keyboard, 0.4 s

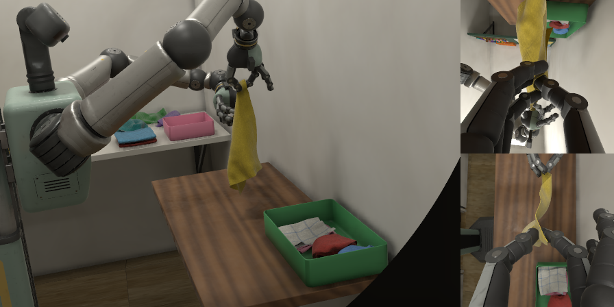R 2 299 1708, -14 84 53, 95 -3 31, 0, tips 0 -6 146, 23 78 145, 0 8 148, -23 78 145. L -27 424 1883, 17 34 -93, 98 1 18, 0, tips 0 5 146, 23 4 145, 0 -12 148, -23 2 145. Base. Camera 686, -3 27 96, 100 9 0

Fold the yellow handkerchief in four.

R> d10 f20 s1 i1 q1 l1 L> a1 r5 w13 i9 q2 j1
